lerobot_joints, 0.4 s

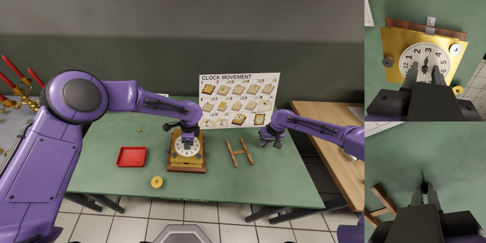R joints 97 54 48 75 -57 -66 36, 538 -423 15, 0 0 -100, -5 -100 0, 15. L joints 117 -6 41 82 -29 -59 -20, 492 -24 104, 0 0 -100, -100 8 0, 34. Torso joints 804. Base. Head 0 50. Camera 127 0 696, 64 0 -77, 0 -100 0
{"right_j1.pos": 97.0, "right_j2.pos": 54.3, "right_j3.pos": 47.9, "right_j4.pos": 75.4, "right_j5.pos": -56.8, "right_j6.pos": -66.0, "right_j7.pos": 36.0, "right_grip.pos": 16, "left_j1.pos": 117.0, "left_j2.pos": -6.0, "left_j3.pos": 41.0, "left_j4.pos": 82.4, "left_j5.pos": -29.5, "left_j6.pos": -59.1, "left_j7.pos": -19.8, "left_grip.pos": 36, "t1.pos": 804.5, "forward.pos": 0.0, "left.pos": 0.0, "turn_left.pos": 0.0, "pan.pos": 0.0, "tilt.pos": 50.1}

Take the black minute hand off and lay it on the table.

{"right_j1.pos": 96.9, "right_j2.pos": 54.2, "right_j3.pos": 47.9, "right_j4.pos": 75.4, "right_j5.pos": -56.8, "right_j6.pos": -65.9, "right_j7.pos": 36.0, "right_grip.pos": 47, "left_j1.pos": 117.1, "left_j2.pos": -5.9, "left_j3.pos": 40.9, "left_j4.pos": 82.7, "left_j5.pos": -29.6, "left_j6.pos": -59.0, "left_j7.pos": -19.8, "left_grip.pos": 0, "t1.pos": 804.4, "forward.pos": -0.1, "left.pos": 0.0, "turn_left.pos": 0.0, "pan.pos": 0.0, "tilt.pos": 50.0}
